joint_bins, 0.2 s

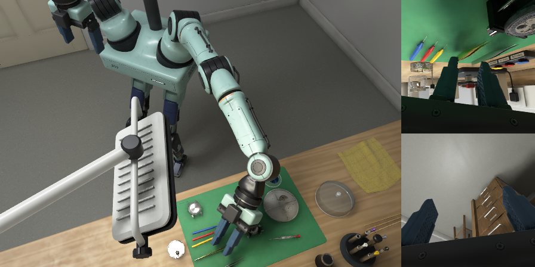R joints -46 19 2 79 -18 93 48, 295 34 270, 0 0 -100, 0 100 0, 94. L joints 36 56 -21 30 59 56 -94, 573 582 34, 77 -12 -63, 32 92 22, 30. Torso joints 322. Camera 782 622 828, -51 -24 -82, -43 90 0

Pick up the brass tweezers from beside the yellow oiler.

128 128 128 128 128 128 128 255 128 129 128 129 128 127 127 81 128
